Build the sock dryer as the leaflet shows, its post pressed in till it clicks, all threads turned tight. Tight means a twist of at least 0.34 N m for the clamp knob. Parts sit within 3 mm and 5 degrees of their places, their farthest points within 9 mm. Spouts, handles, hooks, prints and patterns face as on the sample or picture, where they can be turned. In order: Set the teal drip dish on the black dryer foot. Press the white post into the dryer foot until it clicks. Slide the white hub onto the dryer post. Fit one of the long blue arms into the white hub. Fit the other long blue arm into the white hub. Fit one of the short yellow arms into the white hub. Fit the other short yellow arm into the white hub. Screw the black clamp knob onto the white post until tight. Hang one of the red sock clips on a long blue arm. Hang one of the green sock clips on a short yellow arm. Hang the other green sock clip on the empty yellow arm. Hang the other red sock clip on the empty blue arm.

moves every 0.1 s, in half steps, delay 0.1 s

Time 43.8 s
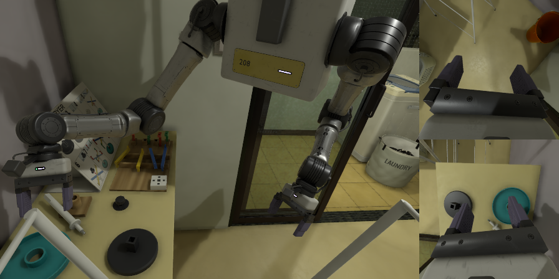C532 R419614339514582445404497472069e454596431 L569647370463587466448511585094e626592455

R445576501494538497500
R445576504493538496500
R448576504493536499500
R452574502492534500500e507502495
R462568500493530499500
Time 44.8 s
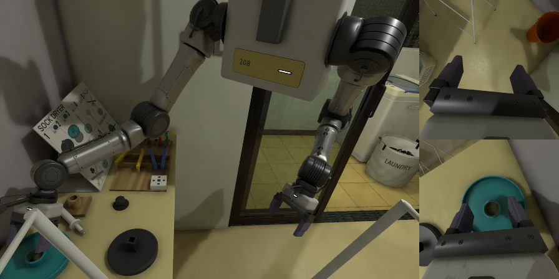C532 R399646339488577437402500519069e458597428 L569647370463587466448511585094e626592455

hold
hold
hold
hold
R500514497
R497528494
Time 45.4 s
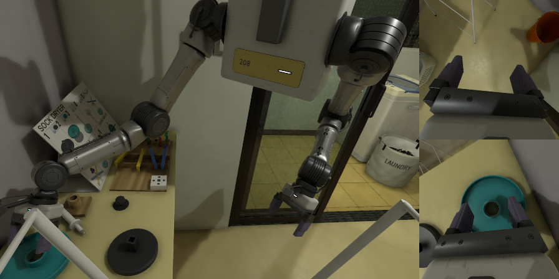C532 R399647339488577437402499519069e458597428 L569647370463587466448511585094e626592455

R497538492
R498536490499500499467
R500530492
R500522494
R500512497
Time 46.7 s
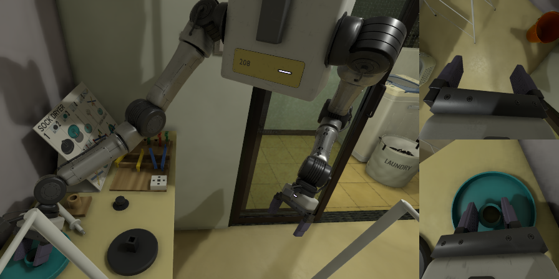C532 R398657336488576436402500519046e456592421 L569647370463587466448511585094e626592455

R507460501501498501500
R529444504501488501500
R557438509501476501500
R584444515503468503500e526540554
R603456515503462503500e526536554
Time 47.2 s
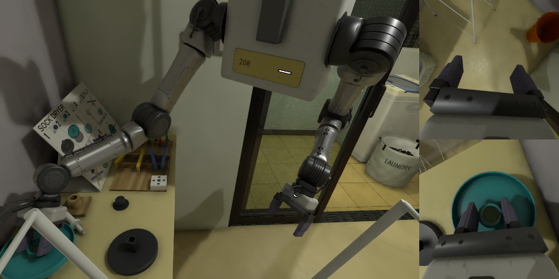C532 R404646337493577437401499510046e460598428 L569647370463587466448511585094e626592455

R611466515503460500500
R614474512501460499500
R614480512500460497500
R614486512500460497500
R611494515499460499500
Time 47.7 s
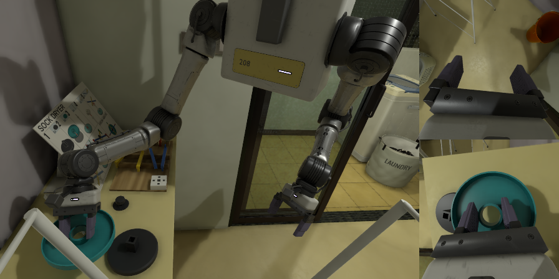C532 R433637342514578439403498475046e468606440 L569647370463587466448511585094e626592455

R607500517497460497500
R594508516497468494500e519512523
R576516512498476496500
R546522509500486497500
R521524503
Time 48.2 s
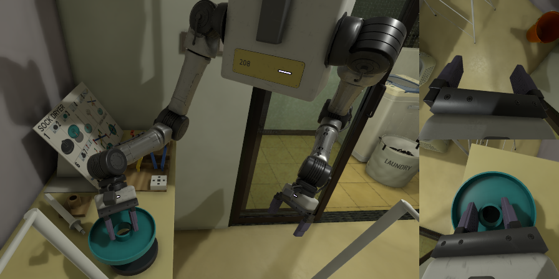C532 R459638346533577445415499447046e474610446 L569647370463587466448511585094e626592455

R507516501
hold
hold
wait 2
R499502499
R499506499499500499500
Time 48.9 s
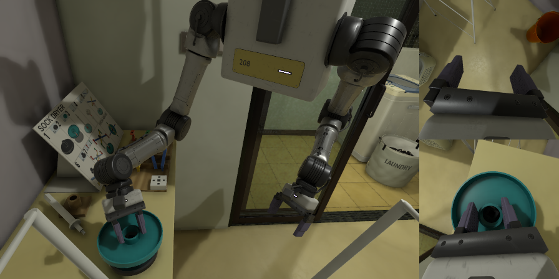C532 R462641346535577446416500445046e476611447 L569647370463587466448511585094e626592455

R499508499
R500508500
R500508500
R500508500
R500506500
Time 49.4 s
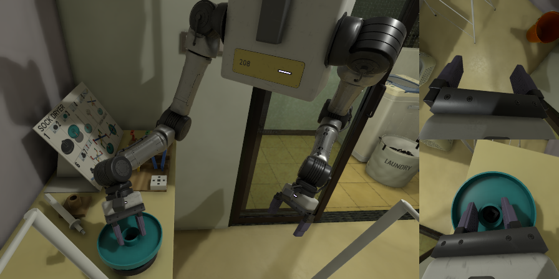C532 R462643346536576446416500445046e476611447 L569647370463587466448511585094e626592455

hold
hold
hold
R500512500
R500526500
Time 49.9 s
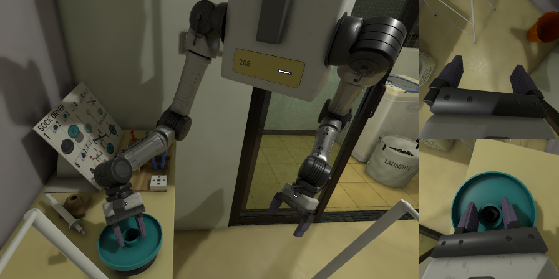C532 R462644346536576446416500445046e476611447 L569647370463587466448511585094e626592455

R500532500
R499532501
R499528501
R500520500
R500508500
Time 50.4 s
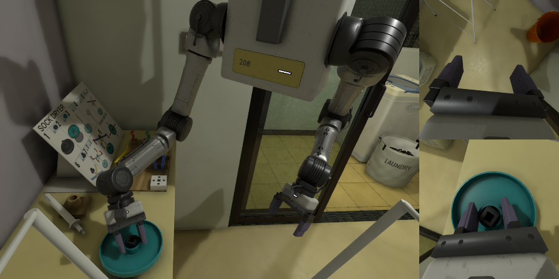C532 R462652346536576446416500445046e477611446 L569647370463587466448511585094e626592455

R500502500
hold
hold
R500502500500500500513
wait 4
R500500500
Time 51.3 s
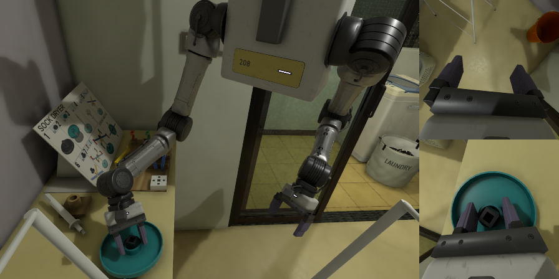C532 R462653346536576446416500445054e478611446 L569647370463587466448511585094e626592455

R500490500
R500474500
R496456502501500501479
R492440503503498506500
R479440508509496511500
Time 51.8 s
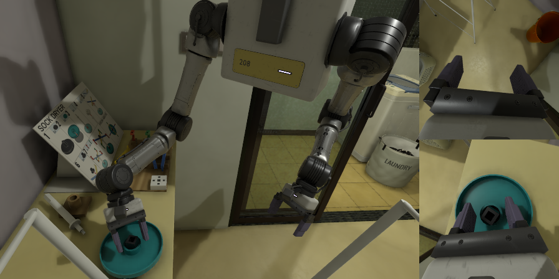C532 R462648346535576446416500445059e477611447 L569647370463587466448511585094e626592455

R462454514518492519500
R449470521522490523500
R440484524522490526500
R439496528522490526500e446476497
R438502530524490524500
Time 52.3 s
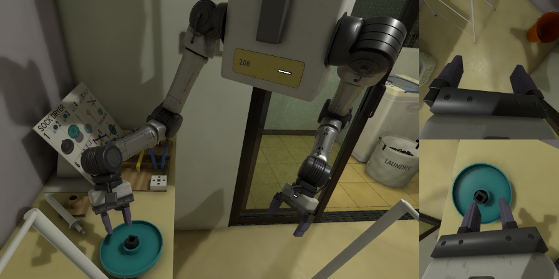C532 R451637351524589460421494439038e467607446 L569647370463587466448511585094e626592455

R436502528525488523500
R437504527525488523500
R436504528524490524500
R436506531525488523500
R438508530525488523500
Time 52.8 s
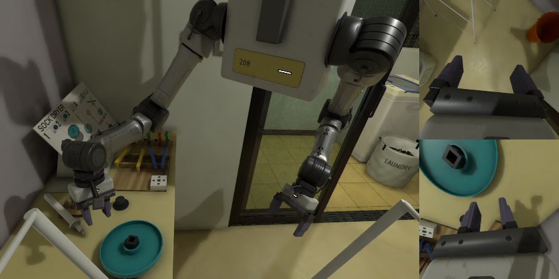C532 R434638358505598483429492430038e454601444 L569647370463587466448511585094e626592455

R436510528525488523500
R437514527526488521500
R436514528526488521500
R439516525525490520500e473476488
R444520522522492517500
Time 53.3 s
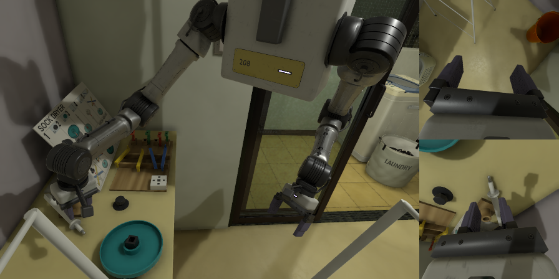C532 R417641366485599506439496421038e446594441 L569647370463587466448511585094e626592455

R456522519516494512500
R474520511507496507500
R487516505503498503500
R496508502
hold
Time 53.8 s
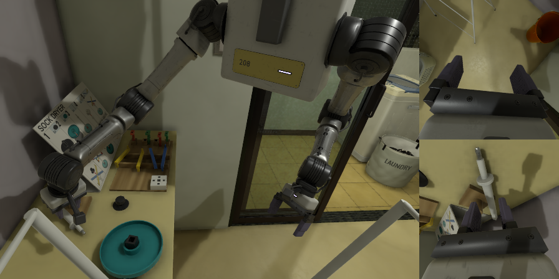C532 R407646370475595517443500418038e443591439 L569647370463587466448511585094e626592455

hold
hold
hold
R499516501
R497534503
R497546503
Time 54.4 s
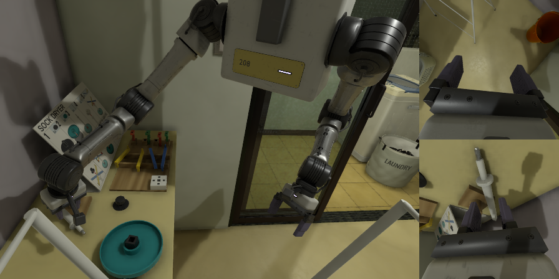C532 R406647370475595517443500418038e444591439 L569647370463587466448511585094e626592455

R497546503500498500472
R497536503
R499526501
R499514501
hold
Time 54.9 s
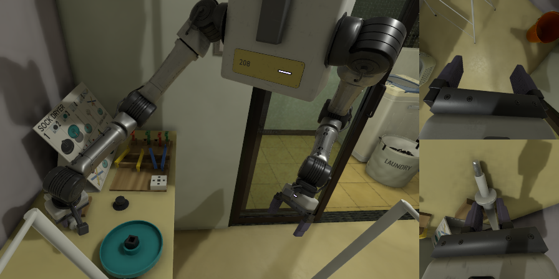C532 R406658371475595517444500417025e446593436 L569647370463587466448511585094e626592455

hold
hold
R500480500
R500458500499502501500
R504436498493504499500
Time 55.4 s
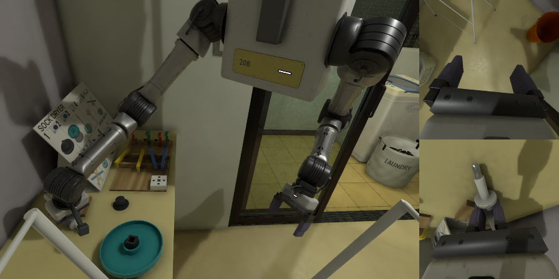C532 R406657371475595517444500417018e446593437 L569647370464587466448511585094e626592455

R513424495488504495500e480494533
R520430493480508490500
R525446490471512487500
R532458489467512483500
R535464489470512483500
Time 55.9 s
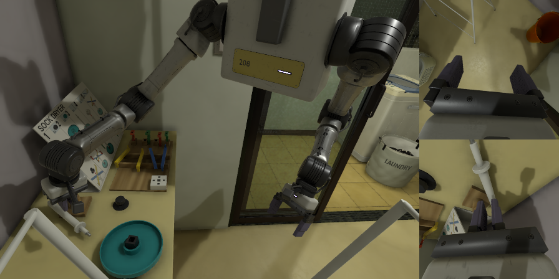C532 R409639369481598504439491422009e443593446 L569647370463587466448511585094e626592455

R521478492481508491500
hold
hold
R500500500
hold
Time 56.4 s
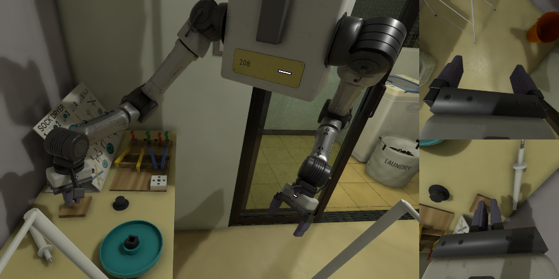C532 R414634368488599490433485427009e445595450 L569647370463587466448511585094e626592455

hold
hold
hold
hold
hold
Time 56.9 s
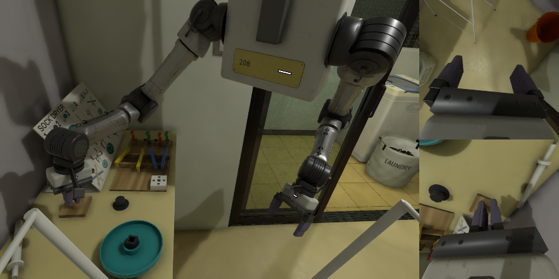C532 R414634368488599490434485427009e445595450 L569647370463587466448511585094e626592455

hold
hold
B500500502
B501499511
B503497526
